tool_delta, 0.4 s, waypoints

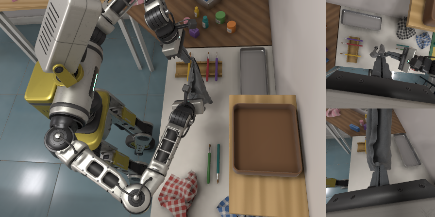R -50 1012 566, 23 64 73, 97 -23 -11, 2. L -64 846 635, 34 94 -9, -18 -3 -98, 2. Base. Camera 1222, -15 88 46, 98 17 0

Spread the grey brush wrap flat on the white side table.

R488502464499495498498 L498496503497501532503 B500500500
